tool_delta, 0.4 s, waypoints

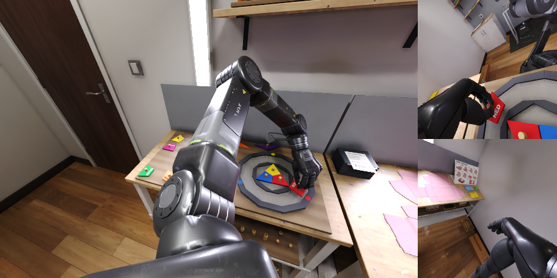R 364 30 -411, 0 100 0, 98 0 19, 96, tips 15 -12 123, 21 106 124, 4 106 125, -13 107 122, -28 104 102. L 316 501 377, 8 99 -8, -18 10 98, 5, tips 15 -37 125, 24 -57 125, 6 -57 126, -10 -40 63, -21 -39 57. Base. Head 79 36. Camera 582, -3 59 81, 100 5 0

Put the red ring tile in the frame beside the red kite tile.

R500500500 L492498515501500506495t500496499i500502499m500502499r500500500l500500500 B500500500
